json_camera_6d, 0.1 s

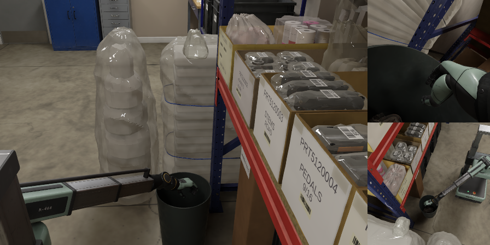R 21 378 1770, 22 78 59, 81 -48 33, 32, tips 15 23 125, 21 70 126, 4 71 125, -13 71 121. Camera 1550, 1 -88 -48
{"arm": {"position": [0.021, 0.378, 1.770], "rotation": [-0.545, -0.403, 0.735, 0.809, -0.483, 0.335], "gripper": 0.032, "thumb": [0.015, 0.023, 0.125], "index": [0.021, 0.070, 0.126], "middle": [0.004, 0.071, 0.125], "ring": [-0.013, 0.071, 0.121]}}

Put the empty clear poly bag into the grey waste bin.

{"arm": {"position": [0.021, 0.338, 1.748], "rotation": [-0.545, -0.399, 0.737, 0.788, -0.545, 0.287], "gripper": 0.051, "thumb": [0.015, 0.013, 0.125], "index": [0.021, 0.081, 0.126], "middle": [0.004, 0.081, 0.125], "ring": [-0.013, 0.081, 0.121]}}
